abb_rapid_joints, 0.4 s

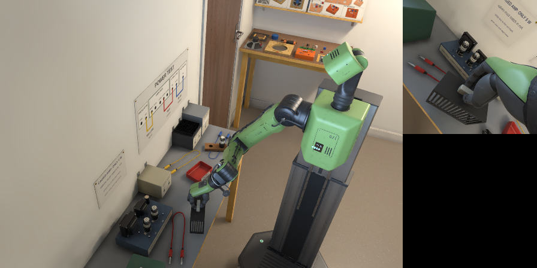R joints -8 35 125 -100 68, 393 -371 142, 0 -2 -100, 53 -85 2, 9, tips 15 34 124, 24 58 125, 6 57 125, -10 40 61. Torso joints 773. Base. Camera 1217 123 1300, -67 -40 -63, -55 84 4
MoveAbsJ [-7.7,35.4,124.9,-99.9,68.0], vmax, fine, tool0;
g_MoveTo 8.8;
Set_thumb [15.3,33.6,123.9];
Set_index [23.8,57.6,125.1];
Set_middle [5.8,57.2,124.8];
Set_ring [-10.0,40.1,60.7];
Set_torso [773.2];
Set_base [0.0,0.0,0.0];

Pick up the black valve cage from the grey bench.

MoveAbsJ [4.9,38.1,127.1,-112.6,62.6], vmax, fine, tool0;
g_MoveTo 0.0;
Set_thumb [16.3,52.6,117.9];
Set_index [21.7,48.0,121.5];
Set_middle [5.4,48.6,120.8];
Set_ring [-10.0,41.1,57.2];
